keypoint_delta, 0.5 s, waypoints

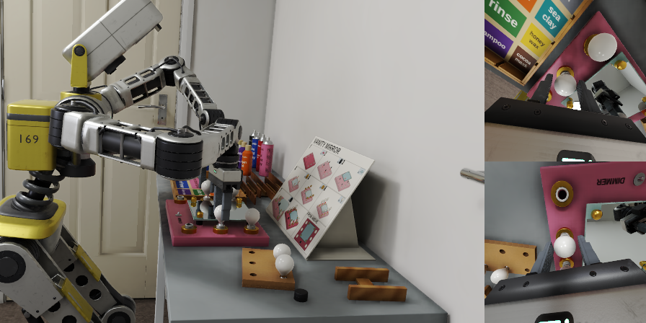R -24 350 1156, 0 100 0, -38 0 93, 48. L -78 349 1414, 0 100 0, 66 0 -75, 48. Base. Camera 430, 2 18 98, 100 -8 0

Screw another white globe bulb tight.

R501500501533500530463500466 L500500500518500526482500475 B500500500
